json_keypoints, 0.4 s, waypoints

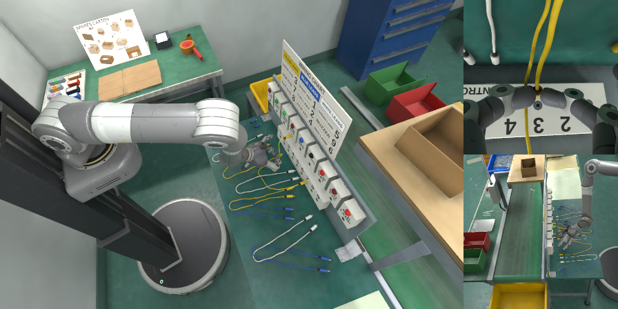R 653 -92 824, 76 -5 -65, 13 99 7, 4, tips 0 -18 159, 30 95 177, 0 10 161, -30 95 177. Base. Camera 286 -576 1781, 17 53 -83, 87 -48 -13
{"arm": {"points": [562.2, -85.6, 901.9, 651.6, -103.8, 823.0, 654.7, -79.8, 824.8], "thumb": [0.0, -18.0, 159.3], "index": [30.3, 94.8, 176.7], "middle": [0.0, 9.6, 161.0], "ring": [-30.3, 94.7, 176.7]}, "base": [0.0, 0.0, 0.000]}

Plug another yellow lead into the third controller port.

{"arm": {"points": [567.1, -86.9, 907.1, 657.7, -103.1, 829.4, 660.2, -83.3, 830.9], "thumb": [0.0, -5.9, 152.4], "index": [30.3, 92.6, 177.8], "middle": [0.0, -7.3, 151.2], "ring": [-30.3, 91.6, 177.7]}, "base": [0.1, 0.0, 0.000]}
